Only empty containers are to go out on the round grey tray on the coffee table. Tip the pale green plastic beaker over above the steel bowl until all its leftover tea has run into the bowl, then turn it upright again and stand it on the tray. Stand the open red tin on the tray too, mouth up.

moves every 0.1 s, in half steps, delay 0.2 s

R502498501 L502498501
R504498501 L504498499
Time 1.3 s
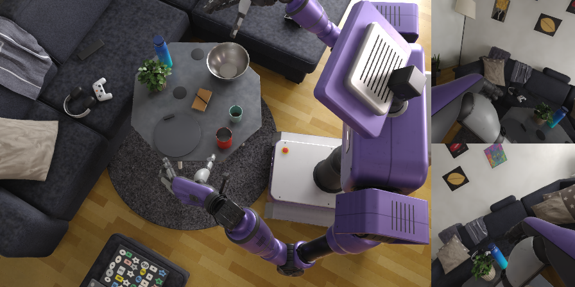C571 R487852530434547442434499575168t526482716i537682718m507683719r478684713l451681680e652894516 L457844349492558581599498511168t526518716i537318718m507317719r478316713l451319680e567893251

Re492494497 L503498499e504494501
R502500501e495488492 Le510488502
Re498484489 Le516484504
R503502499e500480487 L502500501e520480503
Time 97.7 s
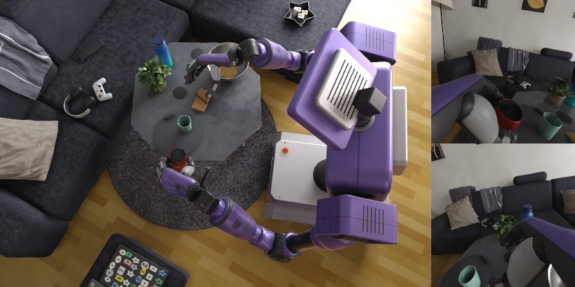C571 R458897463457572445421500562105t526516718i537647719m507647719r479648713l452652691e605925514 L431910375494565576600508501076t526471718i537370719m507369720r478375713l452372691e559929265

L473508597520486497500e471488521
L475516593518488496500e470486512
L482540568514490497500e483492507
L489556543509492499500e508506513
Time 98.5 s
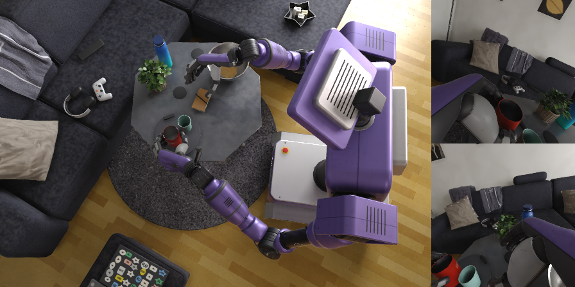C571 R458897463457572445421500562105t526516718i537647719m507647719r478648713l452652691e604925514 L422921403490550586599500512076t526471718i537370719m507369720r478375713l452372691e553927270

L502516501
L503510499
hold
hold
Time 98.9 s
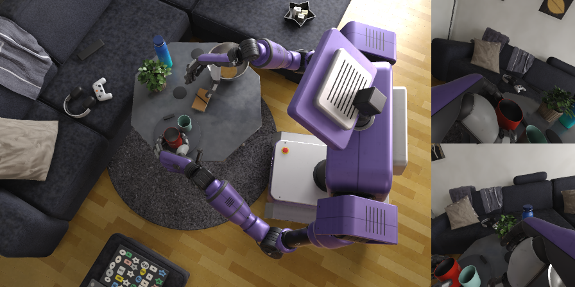C571 R458897463457572445421500562105t526516718i537647719m507647719r479648713l452652691e605925514 L422926403489550586599500513076t526471718i537370719m507369720r478375713l452372691e555928270

hold
L502498501
Lm501509497
hold
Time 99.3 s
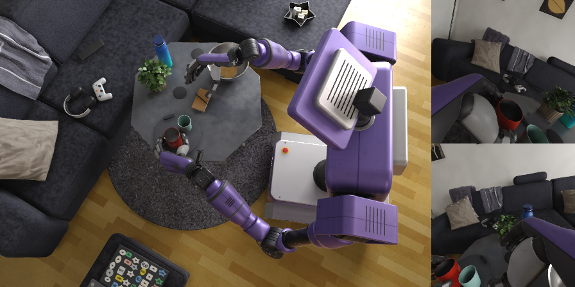C571 R458897463457572445421500562105t526516718i537647719m507647719r479648713l452652691e605925514 L422926403489550586599500513076t526471718i537370719m507369720r478375713l452372691e555928270

hold
L502496501
hold
hold
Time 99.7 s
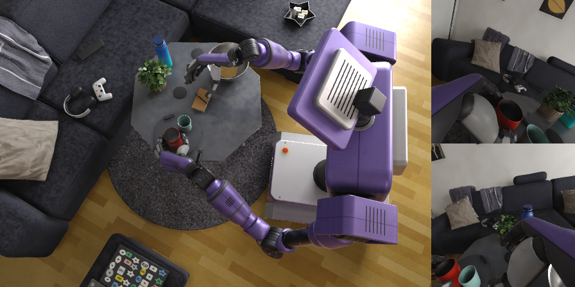C571 R458897463457572445421500562105t526516718i537647719m507647719r479648713l452652691e605925514 L422926403489550586599500513076t526471718i537370719m507369719r478375713l452372691e555928270

hold
hold
hold
hold
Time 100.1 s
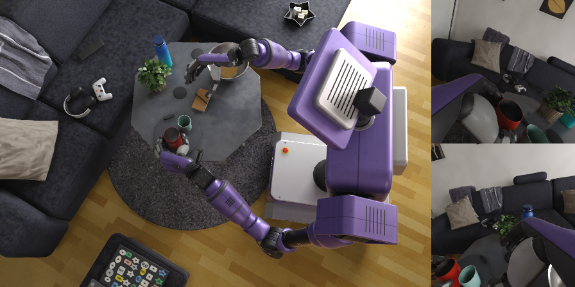C571 R458897463457572445421500562105t526516718i537647719m507647719r479648713l452652691e605925514 L423926403489550586599500513076t526471718i537370719m507369719r478375713l452372691e555928270

hold
hold
hold
hold
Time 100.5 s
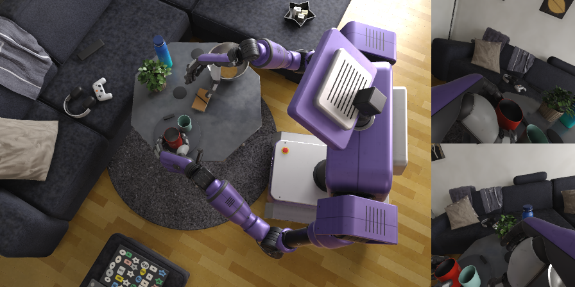C571 R458897463457572445421500562105t526516718i537647719m507647719r479648713l452652691e605925514 L423926403489550586599500513076t526471718i537370719m507369719r478375713l452372691e555928270

hold
hold
hold
hold
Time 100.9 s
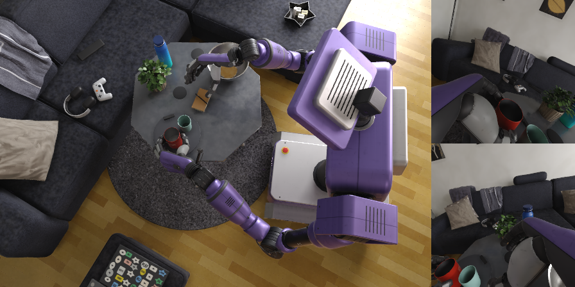C571 R458897463457572445421500562105t526516718i537647719m507647719r479648713l452652691e605925514 L423926403489550586599500513076t526471718i537370719m507369719r478375713l452372691e555928270

hold
hold
hold
hold
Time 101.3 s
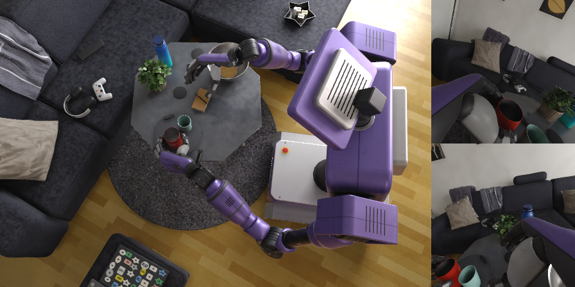C571 R458897463457572445421500562105t526516718i537647719m507647719r479648713l452652691e605925514 L423926403489550586599500513076t526471718i537370719m507369719r478375713l452372691e555928270

hold
hold
hold
hold
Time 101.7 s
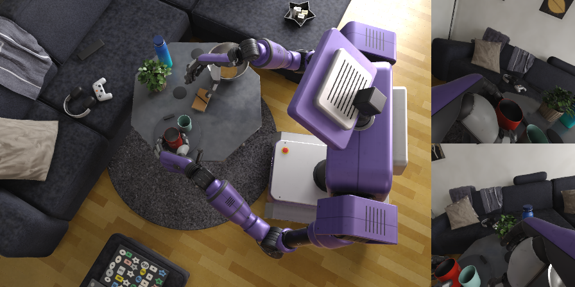C571 R458897463457572445421500562105t526516718i537647719m507647719r479648713l452652691e605925514 L423926403489550586599500513076t526471718i537370719m507369719r478375713l452372691e555928270

hold
hold
hold
hold
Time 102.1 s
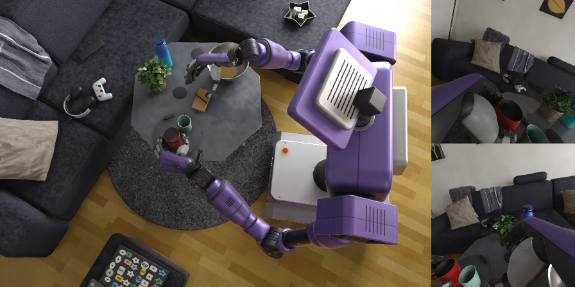C571 R458897463457572445421500562105t526516718i537647719m507647719r479648713l452652691e605925514 L423926403489550586599500513076t526471718i537370719m507369719r478375713l452372691e555928270

Lt502477497
hold
hold
hold
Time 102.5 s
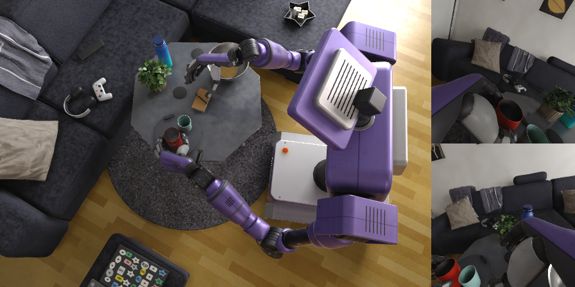C571 R458897463457572445421500562105t526516718i537647719m507647719r479648713l452652691e605925514 L423926403489550586599500513076t526471718i537370719m507369719r478375713l452372691e555928270

hold
hold
hold
hold
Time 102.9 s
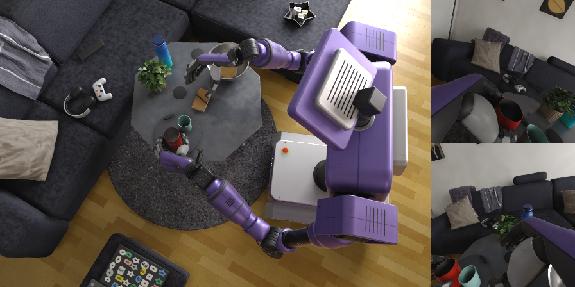C571 R458897463457572445421500562105t526516718i537647719m507647719r479648713l452652691e605925514 L423926403489550586599500513076t526471718i537370719m507369719r478375713l452372691e555928270

hold
hold
hold
hold
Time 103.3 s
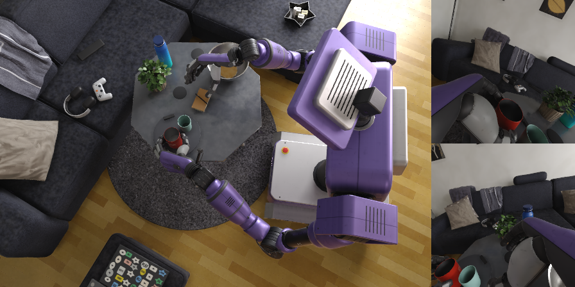C571 R458897463457572445421500562105t526516718i537647719m507647719r479648713l452652691e605925514 L423926403489550586599500513076t526471718i537370719m507369719r478375713l452372691e555928270

hold
hold
hold
hold
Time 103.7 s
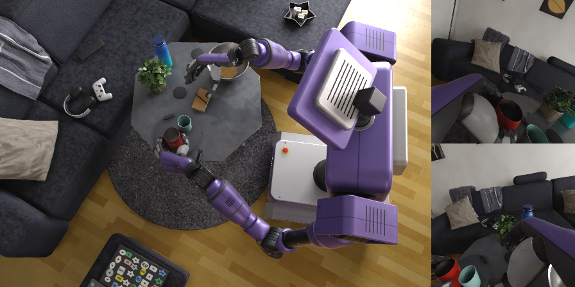C571 R458897463457572445421500562105t526516718i537647719m507647719r479648713l452652691e605925514 L423926403489550586599500513076t526471718i537370719m507369719r478375713l452372691e555928270

hold
hold
hold
hold
